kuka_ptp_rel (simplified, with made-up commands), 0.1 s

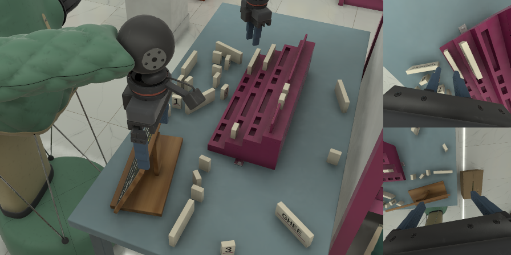R joints -15 125 31 112 -54 87 -144, 619 -406 306, 0 0 -100, 0 -100 0, 110. L joints 122 51 -119 109 -73 81 90, 730 277 113, 1 0 -100, 62 -79 1, 30. Torso joints 499. Base. Camera 814 -919 877, -17 69 -70, 97 24 0

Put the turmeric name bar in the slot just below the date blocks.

R: PTP_REL {A1 -0.01, A2 -0.05, A3 -0.04, A4 0.10, A5 -0.07, A6 -0.08, A7 0.05}
L: PTP_REL {A1 -0.34, A2 1.45, A3 0.57, A4 1.68, A5 -0.82, A6 0.17, A7 -9.75}
SET_torso({t1 1.2})
